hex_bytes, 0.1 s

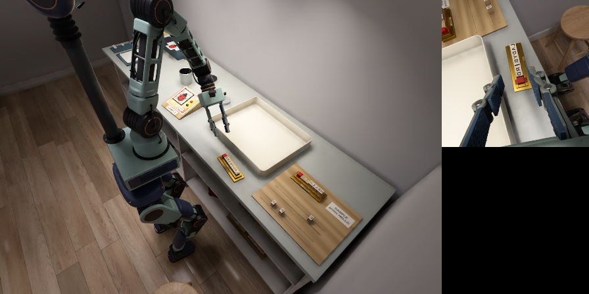R 22 740 747, 32 77 -56, -87 0 -49, 44. Base. Camera 1714, 2 75 66, 100 -3 0

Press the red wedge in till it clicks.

done
